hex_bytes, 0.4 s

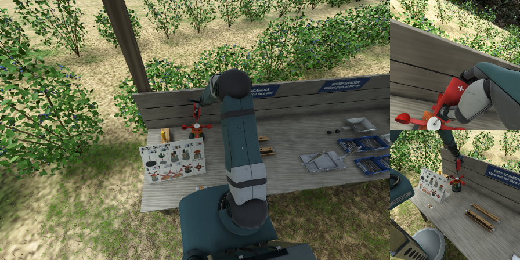R 13 691 709, -30 95 6, 22 0 98, 35, tips 16 21 124, 21 71 125, 4 72 125. Base. Camera 1051, 0 80 60, 100 0 0

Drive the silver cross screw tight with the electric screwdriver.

7FC808803800800800C90800800800800800800800800800800800800
